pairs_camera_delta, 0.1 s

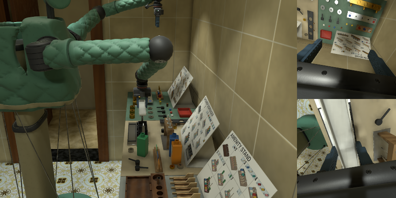R -42 45 1695, -1 94 35, 100 -1 5, 43. L 67 -571 1997, -1 94 35, -4 -35 94, 110. Base. Camera 835, 1 -94 -35

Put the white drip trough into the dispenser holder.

R: position x=-41 y=+45 z=+6 rotation rx=+0.0 ry=+0.4 rz=+0.2 grip=-10 | L: position x=+0 y=+1 z=+1 rotation rx=-0.1 ry=+0.0 rz=+0.0 | base forward=+0 left=+0 turn_left=+0.0
